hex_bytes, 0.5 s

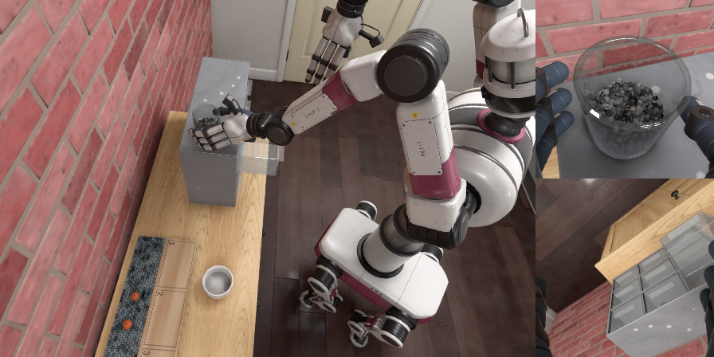R 215 539 702, 0 100 0, -59 0 -81, 126, tips 0 -75 145, 23 74 147, 0 74 147, -23 74 147. L -96 697 620, -81 45 36, 41 0 91, 88, tips 0 54 145, 23 -52 147, 0 -52 147, -23 -52 147. Camera 1040, 8 84 54, 100 -9 0

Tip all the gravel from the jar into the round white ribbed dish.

8008008008008008000008008008008008008008008008008008008008008008008008008008338007598038008CC8048008C78038008E3800
